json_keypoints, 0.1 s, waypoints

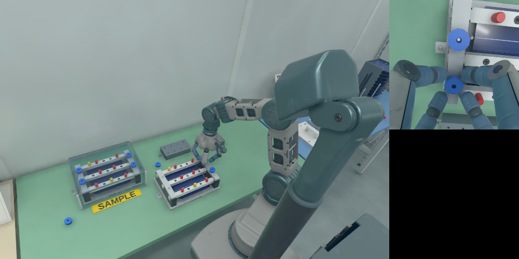R 450 -66 95, 0 0 -100, 65 76 0, 34, tips 0 -26 157, 26 0 157, 0 27 158, -27 0 158. Base. Camera -150 453 921, 62 -45 -64, -52 -85 10
{"arm": {"points": [449.6, -66.7, 215.3, 432.0, -87.0, 95.2, 467.6, -45.9, 95.4], "thumb": [0.0, -26.3, 157.4], "index": [26.2, 0.0, 157.4], "middle": [0.0, 27.1, 157.6], "ring": [-26.6, 0.0, 157.6]}, "base": [0.0, 0.0, 0.000]}

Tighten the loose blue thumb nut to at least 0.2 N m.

{"arm": {"points": [449.7, -66.9, 214.8, 450.9, -94.6, 94.9, 448.4, -39.5, 94.8], "thumb": [0.0, -26.4, 157.4], "index": [26.3, 0.0, 157.3], "middle": [0.0, 26.7, 157.5], "ring": [-27.2, 0.0, 157.6]}, "base": [0.0, 0.0, 0.001]}
